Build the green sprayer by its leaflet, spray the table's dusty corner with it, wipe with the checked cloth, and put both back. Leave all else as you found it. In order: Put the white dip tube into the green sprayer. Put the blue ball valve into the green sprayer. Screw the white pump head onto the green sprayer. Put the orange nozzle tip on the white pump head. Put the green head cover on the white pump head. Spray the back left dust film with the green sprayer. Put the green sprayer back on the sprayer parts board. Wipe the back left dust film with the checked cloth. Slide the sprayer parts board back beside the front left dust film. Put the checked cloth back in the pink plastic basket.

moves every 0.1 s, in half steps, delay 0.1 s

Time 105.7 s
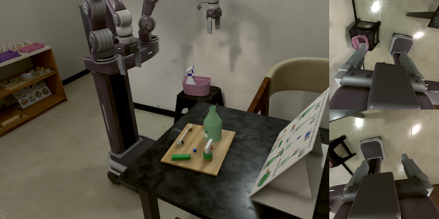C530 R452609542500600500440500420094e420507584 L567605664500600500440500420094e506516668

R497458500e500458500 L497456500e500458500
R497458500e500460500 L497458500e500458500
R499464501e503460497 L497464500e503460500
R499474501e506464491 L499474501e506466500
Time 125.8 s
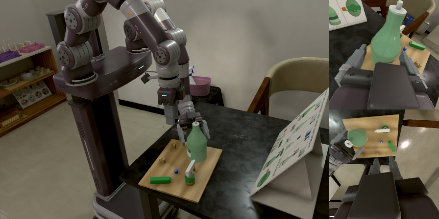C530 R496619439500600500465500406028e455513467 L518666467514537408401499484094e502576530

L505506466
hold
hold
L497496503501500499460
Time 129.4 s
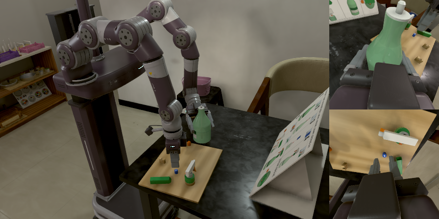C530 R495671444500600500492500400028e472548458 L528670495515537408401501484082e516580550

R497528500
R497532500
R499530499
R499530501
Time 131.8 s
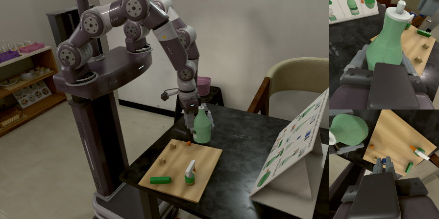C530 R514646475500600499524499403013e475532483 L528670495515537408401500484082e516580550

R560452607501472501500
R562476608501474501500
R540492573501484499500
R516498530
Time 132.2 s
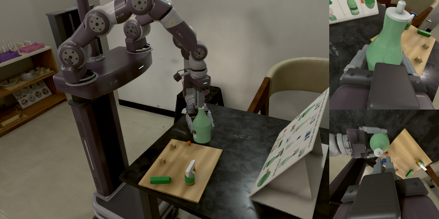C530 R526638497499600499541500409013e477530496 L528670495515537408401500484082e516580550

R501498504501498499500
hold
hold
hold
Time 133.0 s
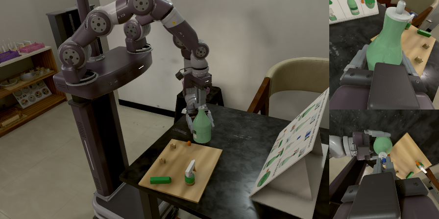C530 R527638498500600500543500410013e477531498 L528670495515537408401501484082e516580550

hold
R499500501
R501502504
R503504506
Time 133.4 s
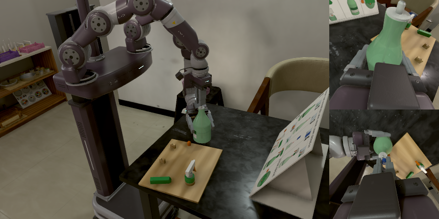C530 R527638498500600500543500410013e477531498 L528670495515537408401501484082e516580550

R503506506
R500508503
R499510501
R499510501
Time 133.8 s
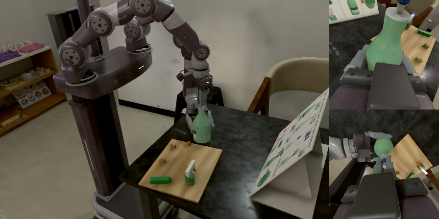C530 R528640499500600500543500410013e478533499 L528670495515537408401501484082e516580550

R499510501
R497508500
R499504499
R497498500 L497498500500500500500
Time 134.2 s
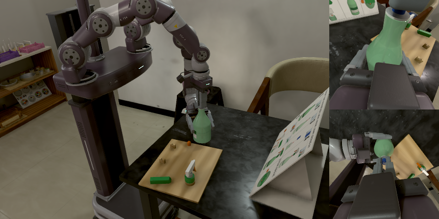C530 R528642499500600500543500410013e479534499 L528670495515537408401501484082e516580550

hold
hold
hold
hold
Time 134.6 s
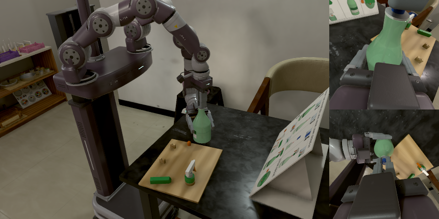C530 R528642499500600500543500410013e479534499 L528670495515537408401501484082e516579550

hold
R499504499
R499508499
R497512497
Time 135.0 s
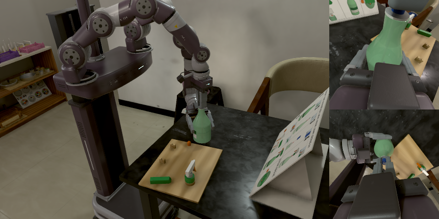C530 R528642499500600500543500410013e479534499 L528670495515537408401501484082e516580550

R497516497501500499500
R499520499
R499524499
R497524500
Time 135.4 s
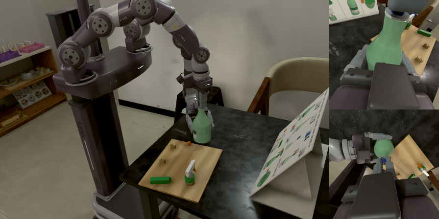C530 R528642499500600500543500410013e479535499 L528670495515537408401501484082e516580550

R496520499
R496508499
R497498500
R497496500
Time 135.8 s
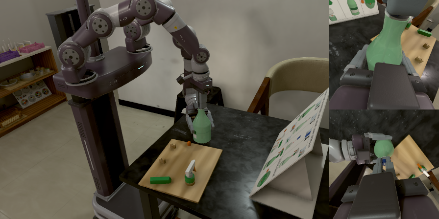C530 R528643499500600500543500410013e479535499 L528670495515537409401501484082e516580550

hold
hold
hold
R497498500500500500514
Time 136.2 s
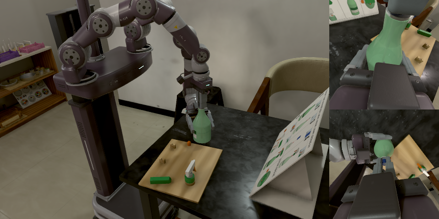C530 R528642499500600500543500410013e479535499 L528670495515537408401501484082e516580550

hold
hold
hold
R497494497
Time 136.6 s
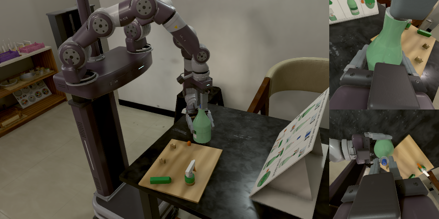C530 R528642499500600500543500410027e479535499 L528670495515537408401501484082e516580550

R494478489500498500500
R490460473500494500503
R480456441500484500500
R471464410500476500500
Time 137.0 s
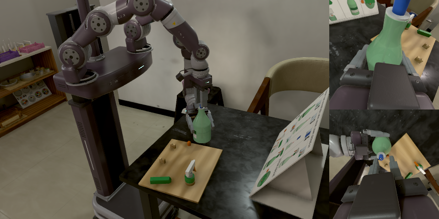C530 R527637495500600500546500411030e477532497 L528670495515537408401501484082e516580550

R465488393501472501500
R465512393501472501500
R466534394500472500500
R466546394499472499500
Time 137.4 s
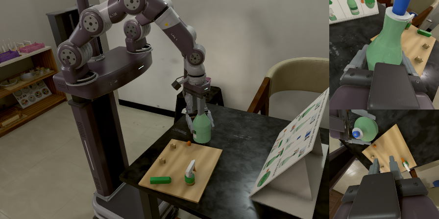C530 R520636473500600501563501422030e474527485 L528670495515537408401501484082e516579550

R466552397499472499500
R465554396499470499500
R466556394499470499500
R466556394497472500500
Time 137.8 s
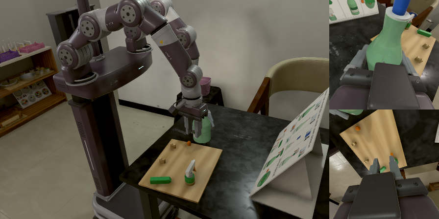C530 R513647451500600502578501437030e473534471 L528670495515537408401501484082e516579550

R466554394497472500500
R468550404499472499500
R480532438499482499500
R491512477
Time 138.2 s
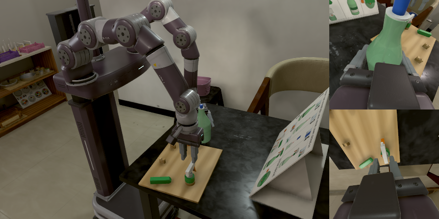C530 R507658431500600502588501453030e471545457 L528670495515537408401501484082e516579550

R499500499497498500500
hold
R500498500
R499502499
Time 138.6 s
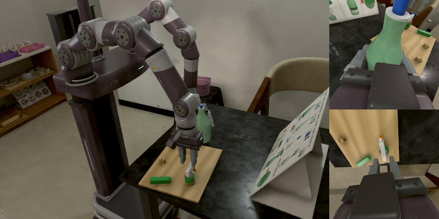C530 R507659430500600501589500455030e471547455 L528670495515537408401501484082e516580550

R497514500499500499500
R499528501
R497532503499502499500
R499532501
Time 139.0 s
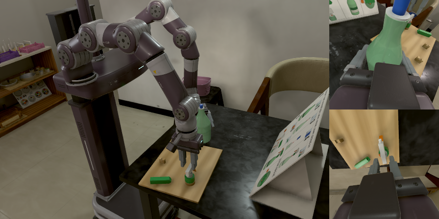C530 R507663429500600500589500455030e471550455 L528670495515537408401501484082e516579550

R499528501
R499526501
R499516501
hold
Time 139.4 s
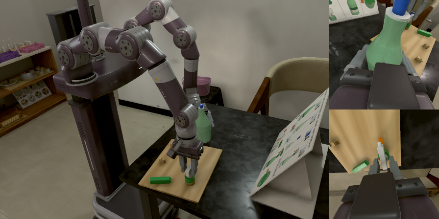C530 R507669430500600500589500454030e472555454 L528670495515537408401501484082e516579550

hold
hold
R499498501500500500470
hold
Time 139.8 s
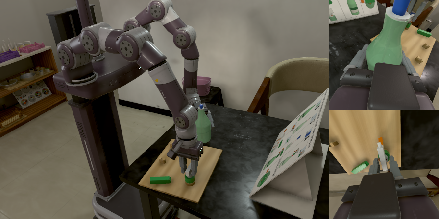C530 R507670430501600500589499454030e472556454 L528670495515537408401501484082e516579550

hold
hold
hold
hold
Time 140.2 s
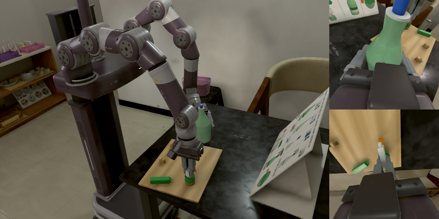C530 R507670430501600500589499454012e472556454 L528670495515537408401501484082e516579550

R497474500
R500450506
R512434539500506500500
R521430576500514500500
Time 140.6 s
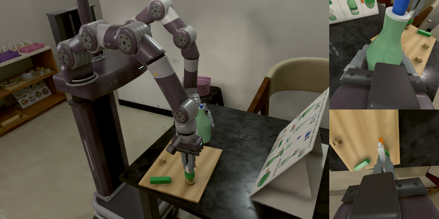C530 R507663431501600500589499454012e472551455 L528670495515537408401501484082e516579550

R526424599500518500500
R529422607501518501500
R529424607501518501500
R529424607501518501500
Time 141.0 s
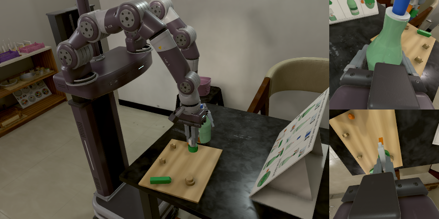C530 R513648451501600499582498443012e473537468 L528670495515537408401501484082e516580550

R529424607501518501500
R529424610503518500500
R531434611503520500500
R532446616501520501500
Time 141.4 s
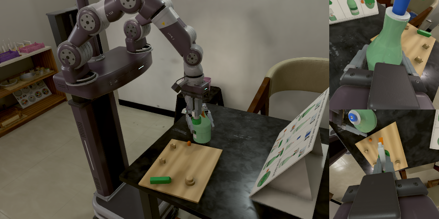C530 R520632474501600499574498432012e472526483 L528670495515537408401501484082e516580550

R535466621501518501500
R534484617503518500500
R522496578503512500500
R506498531
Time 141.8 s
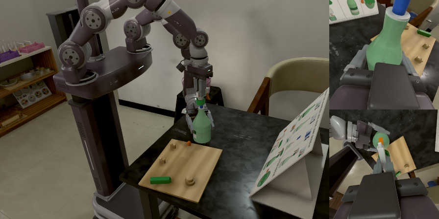C530 R527626497500600499564499423012e473524497 L528670495515537408401501484082e516580550

hold
hold
hold
hold
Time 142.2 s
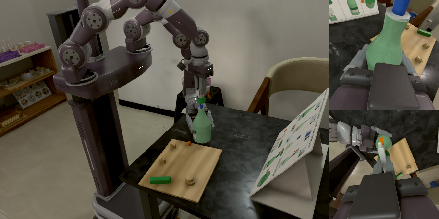C530 R527626499500600500564500423012e473525499 L528670495515537408401501484082e516579550

R500512500
R499524499
R499532499
R497530500
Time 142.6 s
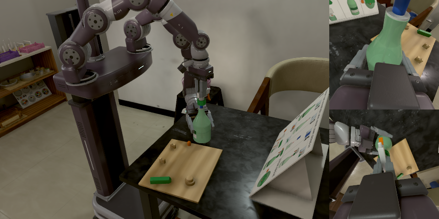C530 R528630499500600500564500423012e474527499 L528670495515537408401501484082e516580550

R497528500
R497524500
R497520500
R497522500
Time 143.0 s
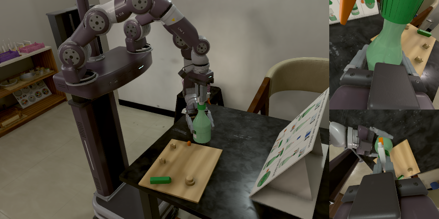C530 R528635499499600500564500423012e476530499 L528670495515537408401501484082e516580550

R499522499
hold
hold
R500492500
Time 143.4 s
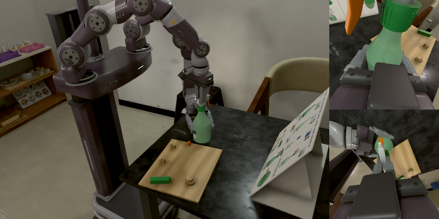C530 R527637499499600500564500423012e477532499 L528670495515537408401500484082e516580550

R499476501
R499462501
R499452501 L496502501
R500444500
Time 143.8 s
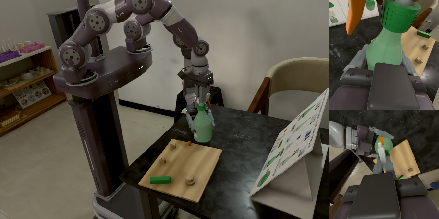C530 R528634499501600500564499423012e476530499 L528669495515537408401501484082e516579550

R496460499
R497480500
R497492500
hold
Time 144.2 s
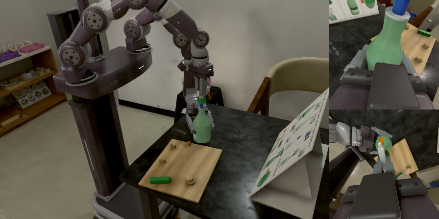C530 R528627499500600500564500423012e473526499 L528670495515537408401500484082e516580550

hold
R496510499
R496522499
R497530500
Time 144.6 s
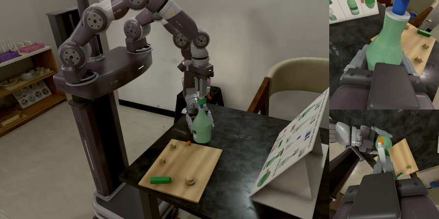C530 R528629499500600500564500423012e474526499 L528670495515537408401500484082e516579550

R497528500
R497524500
R497522500
R497518500
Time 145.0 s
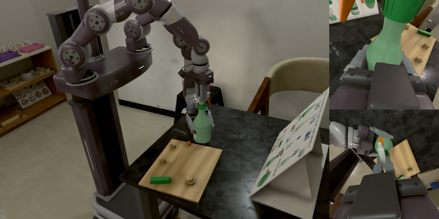C530 R528635499500600500564500423012e476530499 L528670495515537408401500484082e516579550

R497514500
hold
hold
R497502500500522500500
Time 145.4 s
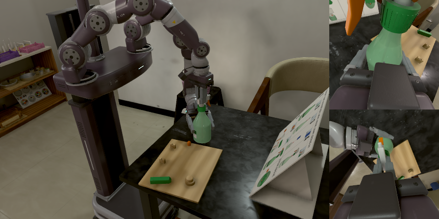C530 R528637499500600500564500423012e477532499 L528670495515537408401501484082e516580550

R497502500500546500500
R497502500500574497500
R497502500500596497500
R497502500499608499500
